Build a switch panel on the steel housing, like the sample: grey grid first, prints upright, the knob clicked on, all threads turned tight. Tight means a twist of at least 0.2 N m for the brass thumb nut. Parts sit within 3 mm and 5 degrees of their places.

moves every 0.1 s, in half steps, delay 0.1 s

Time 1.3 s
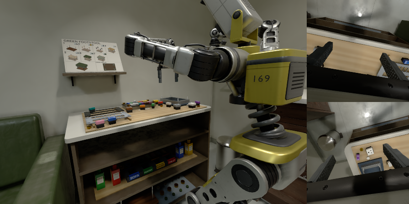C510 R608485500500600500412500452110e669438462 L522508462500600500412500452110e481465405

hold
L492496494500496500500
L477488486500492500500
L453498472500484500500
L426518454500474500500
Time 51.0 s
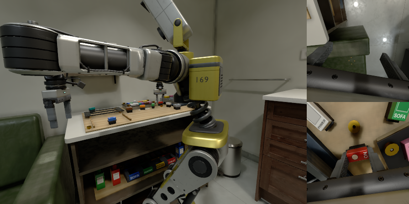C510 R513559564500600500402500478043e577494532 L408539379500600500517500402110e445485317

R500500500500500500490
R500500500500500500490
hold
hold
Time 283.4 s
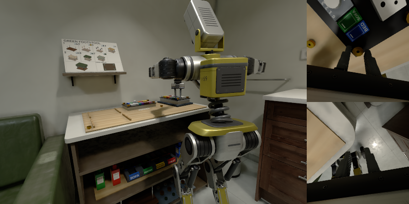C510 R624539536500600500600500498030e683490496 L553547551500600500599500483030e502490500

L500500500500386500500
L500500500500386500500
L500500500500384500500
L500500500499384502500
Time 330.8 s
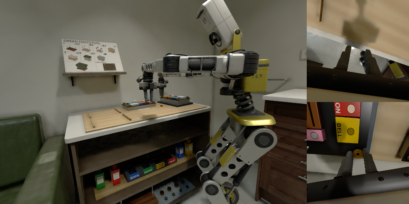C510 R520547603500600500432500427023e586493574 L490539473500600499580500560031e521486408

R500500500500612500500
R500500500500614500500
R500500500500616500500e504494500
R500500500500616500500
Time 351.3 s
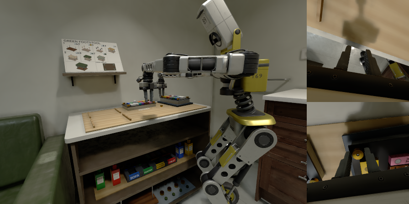C510 R520549603500600500573500568030e586494574 L490539473500600499580500560031e521486408

R500500500500382500500
R500500500500398500470
R500500500500480500500
R500500500500568500500
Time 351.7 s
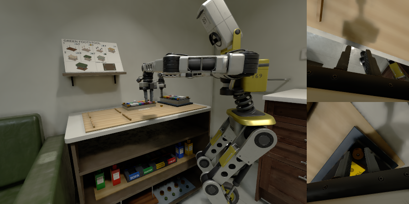C510 R520549603500600500498500600030e586494574 L490539473500600499580500560031e521486408

R500500500499610502500
R500500500499618502500e501494503
R500500500498618499500
R500500500498618499500
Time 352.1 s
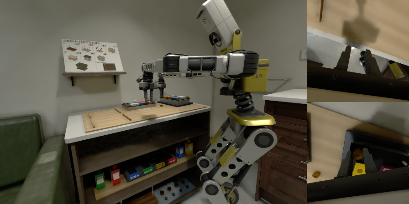C510 R520549603500600501560500580023e586494574 L490539473500600499580500560031e521486408

R500500500500618500500
R500500500500602500510
R500500500500522500507
R500500500500434500500
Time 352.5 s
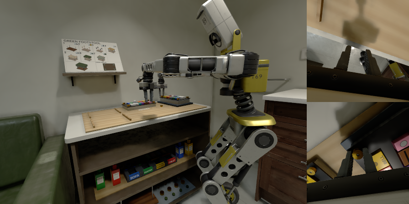C510 R520549603500600500600500510023e586494574 L490539473500600499580500560031e521486408

R500500500500390500500
R500500500500382500500
R500500500499380502500
R500500500499380502500
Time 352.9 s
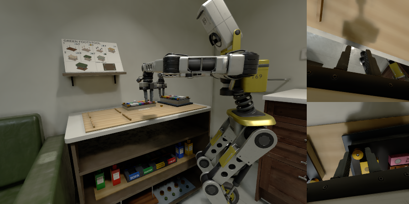C510 R520549603500600500573500568030e586494574 L490539473500600499580500560031e521486408

R500500500500382500500
R500500500500398500470
R500500500500480500500
R500500500500568500500
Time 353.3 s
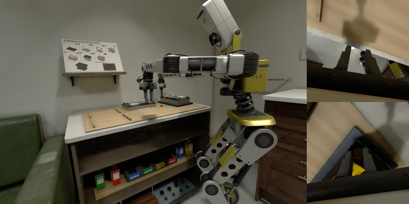C510 R520549603500600500498500600022e586494574 L490539473500600499580500560031e521486408

R500500500500610500500
R500500500500618500500
R500500500500618500500
R500500500500618500500e502492501
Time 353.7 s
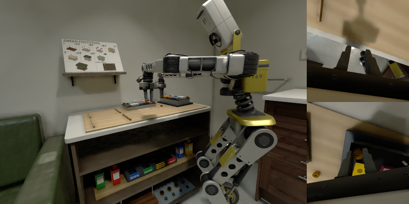C510 R520549603500600500550500586022e586495574 L490539473500600499580500560031e521486408

R500500500500618500500
R500500500500602500510
R500500500500522500508
R500500500500434500500
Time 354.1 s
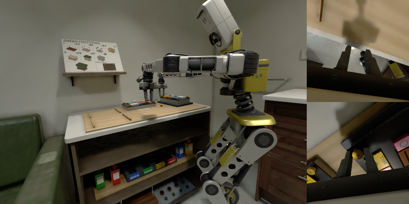C510 R520549603500600500600500510032e586494574 L490539473500600499580500560031e521486408

R502500501500390500500
R500500500500382500500
R500500500500382500500
R500500500500382500500
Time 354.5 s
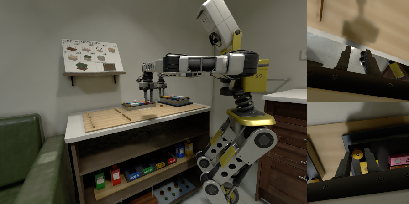C510 R520549603500600500573500568030e586494574 L490539473500600499580500560031e521486408

R500500500500382500500
R500500500500398500470
R500500500500478500500
R500500500500566500500
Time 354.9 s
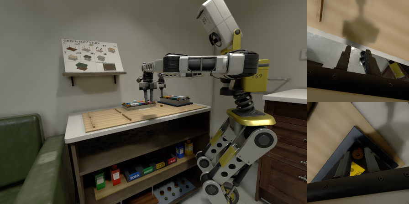C510 R520549603500600500507500600030e586494574 L490539473500600499580500560031e521486408

R500500500500610500500
R500500500500618500500
R500500500500620500500
R499500502500620500500
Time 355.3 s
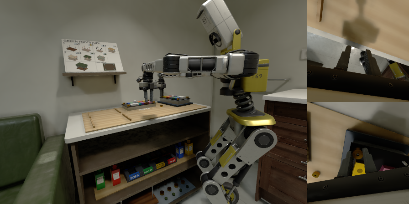C510 R520549603500600500550500587023e586494574 L490539473500600499580500560031e521486408

R499500502500620500500
R500500500500614500500
R500500500500574500500
hold
